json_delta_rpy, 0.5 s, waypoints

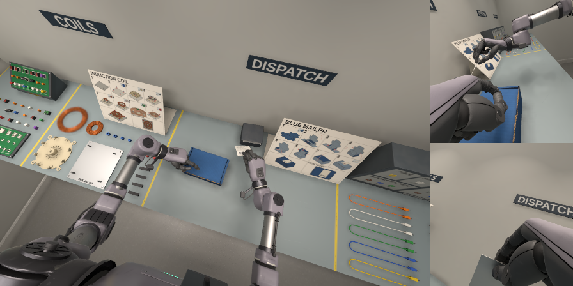R 477 -54 1032, 67 48 -56, 57 15 81, 0, tips 15 41 124, 21 53 125, 5 54 124, -12 43 56, -28 40 51. L 335 202 999, -28 -28 -92, -44 89 -14, 0, tips 32 -78 95, 26 -110 121, 5 -40 64, -11 -37 58, -27 -36 55. Base. Camera 214 16 1785, 35 10 -93, 28 -96 0

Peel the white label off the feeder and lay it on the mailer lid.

{"right": {"position": {"x": -99.9, "y": 61.2, "z": 14.0}, "rotation": {"roll": 2.9, "pitch": -3.9, "yaw": 17.6}, "thumb": {"thumb_x": 1.0, "thumb_y": 7.9, "thumb_z": -2.9}, "index": {"index_x": 0.0, "index_y": -6.0, "index_z": -2.0}, "middle": {"middle_x": 0.0, "middle_y": -2.5, "middle_z": -1.4}, "ring": {"ring_x": 0.2, "ring_y": 0.1, "ring_z": 0.0}, "little": {"little_x": 0.2, "little_y": 0.1, "little_z": -0.1}}, "left": {"position": {"x": 0.0, "y": -0.2, "z": 0.0}, "rotation": {"roll": 0.0, "pitch": -0.1, "yaw": 0.0}, "thumb": {"thumb_x": 0.0, "thumb_y": 0.1, "thumb_z": 0.0}, "index": {"index_x": -0.2, "index_y": 0.2, "index_z": -0.6}, "middle": {"middle_x": 0.0, "middle_y": 0.0, "middle_z": -0.1}, "ring": {"ring_x": 0.2, "ring_y": 0.0, "ring_z": -0.1}, "little": {"little_x": 0.3, "little_y": 0.7, "little_z": 0.3}}}
